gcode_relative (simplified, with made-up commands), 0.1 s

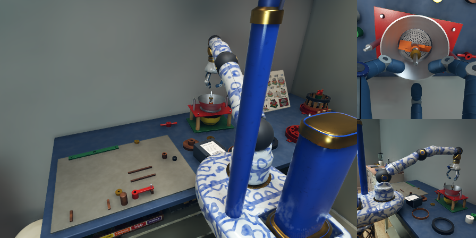R 642 -177 251, -3 1 -100, 50 87 0, 40, tips 0 -28 132, 24 14 132, -24 14 132. Base. Camera -413 479 686, 82 -34 -47, -39 -92 0

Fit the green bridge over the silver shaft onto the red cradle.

G91 G1 X0.3 Y-0.2 Z0.5 A0.0 B0.0 C0.0 S40.4
